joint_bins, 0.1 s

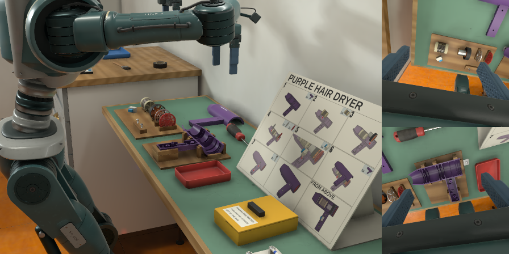R joints 94 24 -82 89 -87 100 -115, 483 -76 258, 0 0 -100, 0 -100 0, 110. L joints -38 126 39 91 117 -86 24, 465 371 314, 0 1 -100, 1 -100 -1, 110. Torso joints 425. Base. Camera -47 -1270 543, 32 88 -34, 94 -34 0

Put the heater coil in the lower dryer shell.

128 128 128 128 128 128 128 255 133 120 122 130 121 126 129 255 128 128 128 128
